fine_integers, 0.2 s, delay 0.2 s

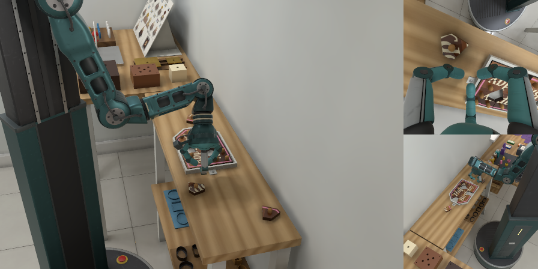R 290 282 44, -1 0 -100, -78 63 1, 27, tips 0 -22 136, 19 11 136, -19 11 136. Base. Camera 1023 -498 856, -58 61 -54, 71 70 3
28977,28221,4359,13497,-28301,-107,2699,0,-2214,13617,1856,1072,13618,-1889,1091,13640,0,0,0

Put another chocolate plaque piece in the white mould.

31689,23030,3237,13503,-28329,0,2701,0,-2207,13612,1791,1016,13576,-1817,1052,13591,-4,0,2
